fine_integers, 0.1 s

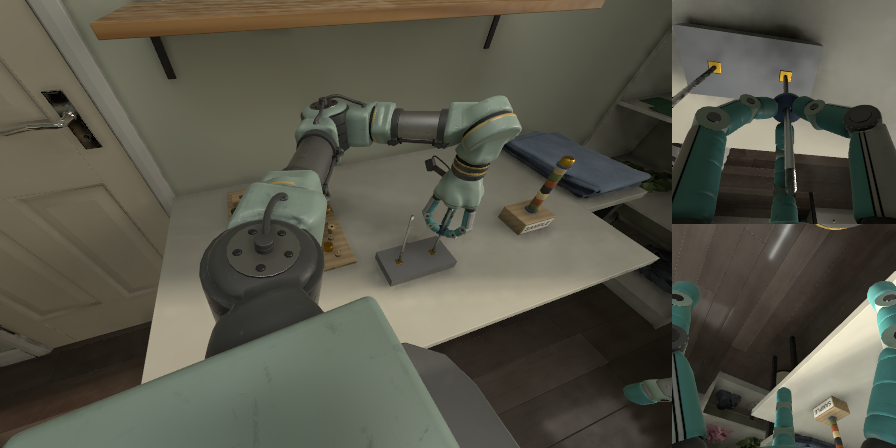R 451 -34 227, 0 0 -100, 0 100 0, 142, tips 0 -82 147, 71 41 147, -71 41 147. L 438 355 123, 0 0 -100, 84 55 0, 17, tips 0 18 146, 13 -7 145, -15 -8 146. Base. Head 67 46. Camera 57 77 551, 26 64 -72, 92 -38 0
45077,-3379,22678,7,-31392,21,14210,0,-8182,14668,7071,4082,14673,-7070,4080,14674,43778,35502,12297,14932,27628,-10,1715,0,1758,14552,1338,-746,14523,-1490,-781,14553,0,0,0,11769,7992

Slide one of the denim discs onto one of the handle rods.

45078,-3408,22676,7,-31403,9,14210,0,-8180,14669,7068,4079,14675,-7068,4079,14675,43711,35449,10534,14935,27626,-23,1819,0,2158,14552,1738,-946,14523,-1690,-981,14553,1,14,3,11746,7987
